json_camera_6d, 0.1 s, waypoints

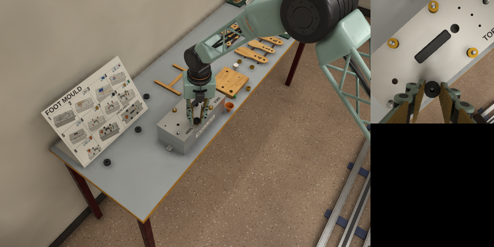R 50 -23 1340, 0 62 79, 100 -6 5, 30. Base. Camera 1187, 1 -62 -79
{"arm": {"position": [0.050, -0.023, 1.340], "rotation": [-0.075, -0.785, 0.615, 0.997, -0.056, 0.050], "gripper": 0.030}, "base": [0.000, 0.000, 0.000]}

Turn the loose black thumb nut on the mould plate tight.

{"arm": {"position": [0.050, -0.023, 1.340], "rotation": [-0.058, -0.786, 0.615, 0.998, -0.043, 0.040], "gripper": 0.039}, "base": [0.000, 0.000, 0.000]}
